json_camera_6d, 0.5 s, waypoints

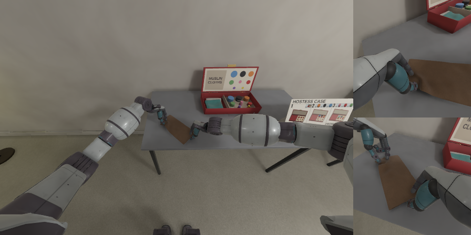R 106 127 841, -36 72 59, 0 -63 77, 13, tips 21 35 153, 23 82 155, 9 54 93. L -96 25 931, 29 82 50, -25 57 -78, 14, tips 21 -34 153, 23 -82 155, 9 -54 93. Base. Head 0 48. Camera 733, 0 -67 -74
{"right": {"position": [0.106, 0.127, 0.841], "rotation": [-0.931, -0.279, -0.234, -0.004, -0.634, 0.773], "gripper": 0.013, "thumb": [0.021, 0.035, 0.153], "index": [0.023, 0.082, 0.155], "middle": [0.009, 0.054, 0.093]}, "left": {"position": [-0.096, 0.025, 0.931], "rotation": [0.924, -0.101, -0.369, -0.251, 0.566, -0.785], "gripper": 0.014, "thumb": [0.021, -0.034, 0.153], "index": [0.023, -0.082, 0.155], "middle": [0.009, -0.054, 0.093]}, "base": [0.000, 0.000, 0.000], "head": [0.000, 0.837]}

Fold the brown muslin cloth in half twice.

{"right": {"position": [0.086, 0.159, 0.817], "rotation": [-0.944, -0.265, -0.195, -0.001, -0.592, 0.806], "gripper": 0.013, "thumb": [0.021, 0.035, 0.153], "index": [0.023, 0.081, 0.155], "middle": [0.009, 0.054, 0.092]}, "left": {"position": [-0.075, 0.023, 0.936], "rotation": [0.915, -0.061, -0.398, -0.302, 0.551, -0.778], "gripper": 0.016, "thumb": [0.021, -0.034, 0.153], "index": [0.021, -0.086, 0.156], "middle": [0.009, -0.054, 0.093]}, "base": [0.001, 0.000, 0.000], "head": [0.002, 0.836]}
